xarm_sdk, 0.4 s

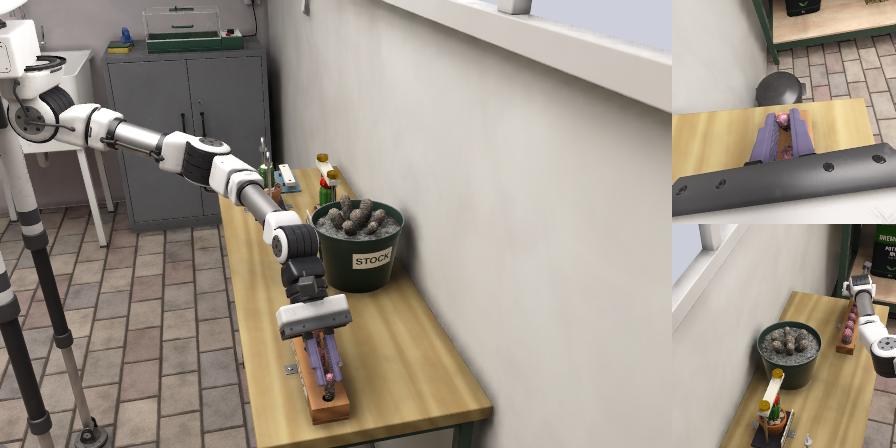R 718 -618 812, 9 -71 -70, -99 -13 0, 15. Camera 565 -1343 1455, 20 87 -45, 97 -22 0
arm.set_servo_cartesian([717.8, -618.4, 812.1, 180.0, -45.4, -82.3])
arm.set_gripper_position(119)

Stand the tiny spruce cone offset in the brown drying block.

arm.set_servo_cartesian([717.0, -618.5, 789.8, 179.9, -45.6, -82.4])
arm.set_gripper_position(98)
